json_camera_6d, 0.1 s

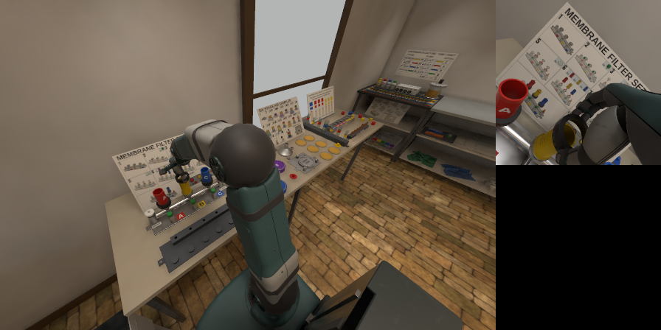R -296 49 736, 0 75 66, -64 -50 58, 53, tips 15 13 124, 24 80 125, 6 81 125. Base. Head -38 41. Camera 709, 0 -76 -65
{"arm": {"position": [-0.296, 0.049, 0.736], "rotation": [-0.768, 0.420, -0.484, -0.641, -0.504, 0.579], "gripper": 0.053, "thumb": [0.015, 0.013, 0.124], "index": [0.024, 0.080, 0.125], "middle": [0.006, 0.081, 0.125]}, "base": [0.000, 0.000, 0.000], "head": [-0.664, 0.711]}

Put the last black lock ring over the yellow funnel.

{"arm": {"position": [-0.298, 0.052, 0.740], "rotation": [-0.768, 0.421, -0.482, -0.640, -0.504, 0.580], "gripper": 0.038, "thumb": [0.016, 0.024, 0.123], "index": [0.024, 0.075, 0.125], "middle": [0.006, 0.075, 0.124]}, "base": [0.000, 0.000, 0.000], "head": [-0.664, 0.711]}
